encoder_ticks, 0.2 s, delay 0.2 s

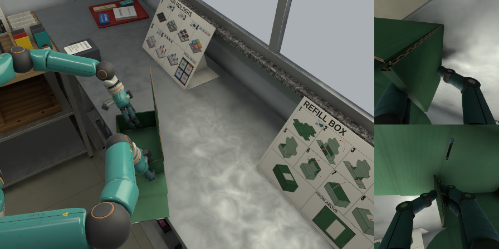R joints 112 60 -92 106 69 -60 0, 584 -111 39, 41 10 -91, 14 97 18, 0, tips 0 -6 143, 12 8 146, -12 8 147. L joints 96 58 -72 77 104 -55 -78, 646 128 28, 20 -48 -85, 41 83 -37, 4, tips 0 9 142, 12 -12 145, -12 -13 146. Torso joints 387. Base. Camera 333 -738 948, 37 59 -72, 84 -54 0
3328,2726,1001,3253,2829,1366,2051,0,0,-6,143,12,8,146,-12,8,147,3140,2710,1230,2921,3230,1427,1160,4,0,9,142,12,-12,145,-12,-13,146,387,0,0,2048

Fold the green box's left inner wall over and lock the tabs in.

3328,2725,1000,3251,2836,1363,2048,0,0,-1,141,12,-1,143,-12,-4,141,3136,2711,1238,2919,3238,1418,1149,0,0,4,141,12,-6,143,-12,-5,143,386,0,0,2048
